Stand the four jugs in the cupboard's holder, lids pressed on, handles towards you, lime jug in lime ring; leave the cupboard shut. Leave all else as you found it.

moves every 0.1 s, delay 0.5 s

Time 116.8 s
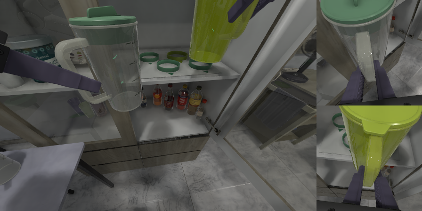C544 R543505324494571570600500509020e612486251 L465532299533571562588499453021e372508249 E500543

hold
hold
B501500499
B509500496
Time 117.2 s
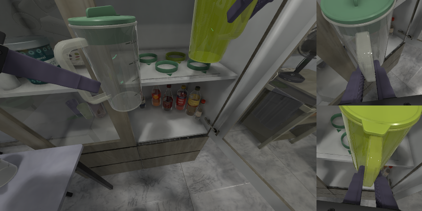C543 R543505324494571570600500509020e611486251 L465531299534571562588499453021e372509249 E500543

B520500493
B524500492
B515500494
hold
hold
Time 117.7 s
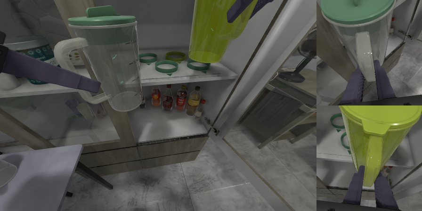C543 R543505324494571570600500509020e612486252 L465531299534571562588499453021e372509251 E500543

hold
hold
hold
hold
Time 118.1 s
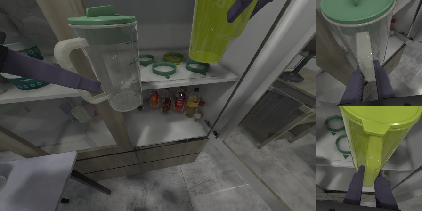C544 R543505324494571570600500509020e611486250 L465532299534572561588499453021e372508248 E500543

hold
hold
R498503513 L509499509500496500500
R495506527501499500500 L518497519500492500500
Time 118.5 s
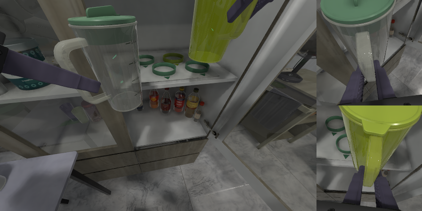C544 R543505324494571570600500509020e611486251 L465532299534571562588499453021e372509249 E500543

R495509537 L523495534501491500500
R494510542500501500500 L522492546501492500500
R492510543 L519491551501491499500e532481528
R492509543501501500500 L515490553501489499500e533483525
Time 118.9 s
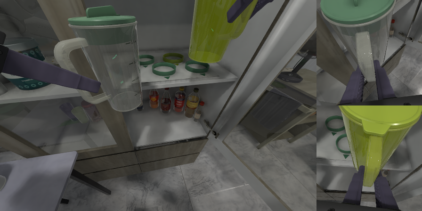C543 R543505325494571571600500509020e611486252 L466531300533571562589499454021e374506251 E500543

R493509543502501501500 L514489554502489500500e535486524
R493509543502501501500 L513489555502489500500e536489523
R493509543 L511490556501488499500e537492522
R492509543501498500500 L509491556501488499500e538495521
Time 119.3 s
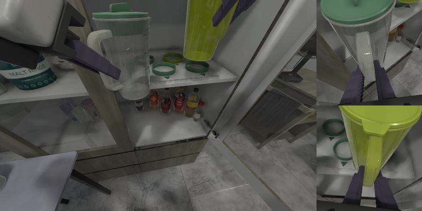C543 R540509341494572570600500508020e605487262 L475529316524572565594500466021e388496265 E500543

R491509540501493500500 L507492556502490500500e537498520
R492508538502489500500 L506494556502491500500e537502519
R492508539502490500500 L504497557502492500500e537506519
R491508541501494500500 L501499557502493500500e538509519
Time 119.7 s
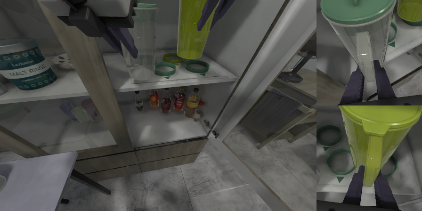C543 R537514361495571570600500507020e597489272 L482525340512572569599500483021e405491275 E500543

R490509543501497501500 L498502557502494499500
R491508542502498501500 L496505556502495499500
R493506536 L495505548502497500500
R495504528502499500500 L495504536502498501500
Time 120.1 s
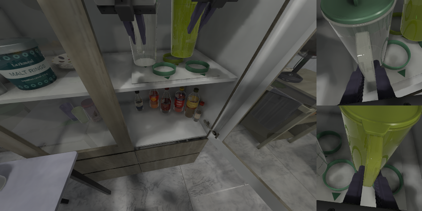C543 R533519381486571569598500520020e590495281 L485523368500572569600500501021e422491284 E500543

R497501514 L496501519
R499498504
L499498500
hold
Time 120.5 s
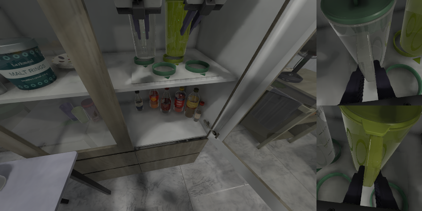C543 R530523397483571568597500523020e575501290 L485525389495572569600499508021e439498291 E500543

hold
hold
hold
R500498500
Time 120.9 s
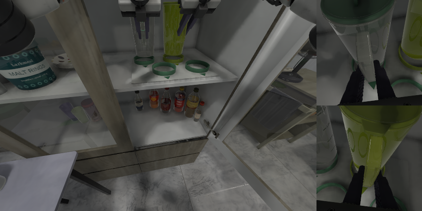C543 R529524403483571569597500524020e570503292 L484526396494571570600500509021e443501293 E500543

hold
hold
R501503494 L498503494
R502507489 L496507489
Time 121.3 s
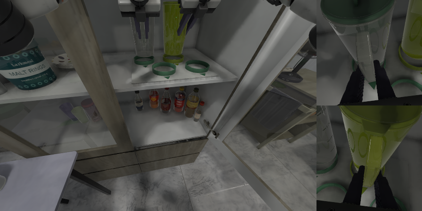C543 R529524402483571569597500524020e570503292 L483526396494571570600500509021e443501293 E500543

R503508491 L496509492
R501510496 L498510497
R500512500 L500512499
R500512500500500500500 L500512500
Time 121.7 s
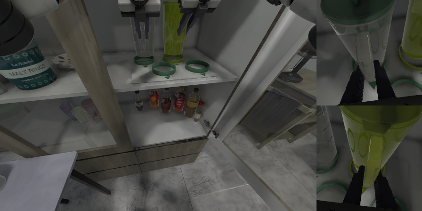C543 R529525401483571569597500524020e572502292 L483527395494571570600500509021e441500292 E500543

R500509499 L500510500
R500507500 L500507499500500500500
R500504500
L500500500
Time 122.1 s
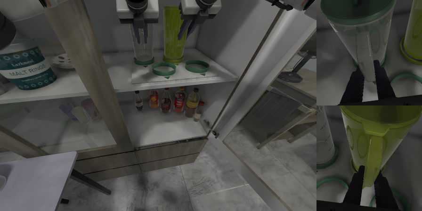C543 R530529399483571569597500524020e578503291 L482531393494571570600500509021e436501293 E500543

hold
hold
R500500501500500500536 L500500500500500500536
hold
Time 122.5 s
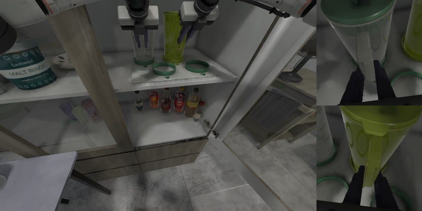C543 R530533399483571568597500524020e579504291 L482535393494571570600500509021e435502293 E500543

R500500500
hold
R500500500
hold
R500499499 L500499499
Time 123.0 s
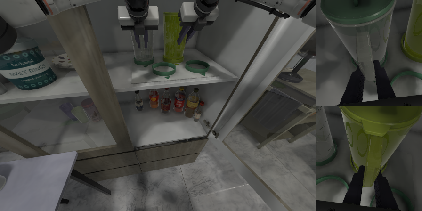C543 R530533399483571568597500524020e579505292 L482535393494571570600500509021e435502293 E500543

R502493493 L501493493
R504485485 L502485485
R506476477 L503476476
R507473471500500500508e517481483 L502473471500500500508
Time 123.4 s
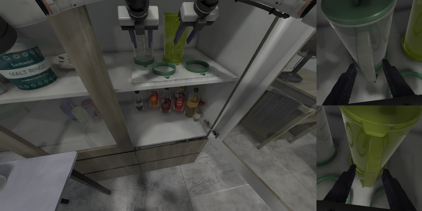C543 R530533399483571568597500524056e579504291 L482535393494571570600500509057e435502293 E500543

R507482465500502500500 L503483465
R507495460499503500500 L505496459499501500500
R506509454499504500500 L505508453499503500500
R504520449499505500500 L502518448500504500500e469492485
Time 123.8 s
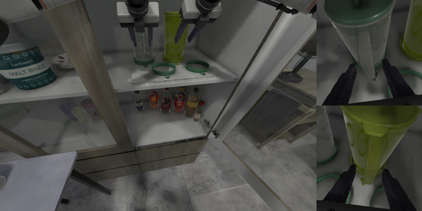C543 R531528395483571569597500524056e584501288 L483530389494571570600500509057e433498291 E500543

R499533454499505500500 L497529449500505500500e467497487
R496544462499505500500 L494539454499505500500e469504491
R495552468499508500500 L492546460498504500500
R497553469499511500500 L491549463498503500500
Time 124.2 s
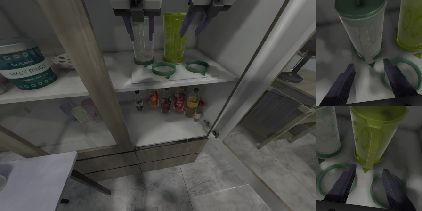C543 R534522379485571569598500521060e595495278 L485525372495571570600500508065e424492285 E500543

R499551467499516500500 L490548462499500500500
R500548466499519500500e478495512 L490545462499496500500
R501540470499518500500e475494513 L492537467499493500500
R503530477500515500500 L493527474499492500500
